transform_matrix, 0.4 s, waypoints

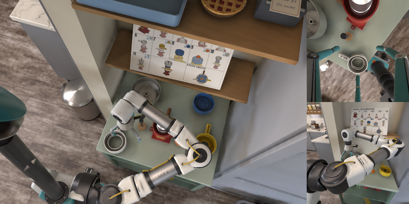R 412 -170 172, 0 -1 -100, -100 3 0, 135, tips 0 -74 200, 65 37 200, -64 37 200. Base. Camera 84 -379 1474, 37 9 -93, 23 -97 0
matrix: -0.030 -1.000 0.000 0.412 -1.000 0.030 -0.007 -0.170 0.007 -0.001 -1.000 0.172; gripper: 0.135; thumb: 0.000 -0.074 0.200; index: 0.065 0.037 0.200; middle: -0.064 0.037 0.200
base: 0.000 0.000 0.000

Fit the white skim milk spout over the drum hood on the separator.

matrix: 0.489 -0.872 0.002 0.367 -0.872 -0.489 0.001 -0.088 0.000 -0.002 -1.000 0.077; gripper: 0.141; thumb: 0.000 -0.077 0.200; index: 0.067 0.039 0.200; middle: -0.067 0.039 0.200
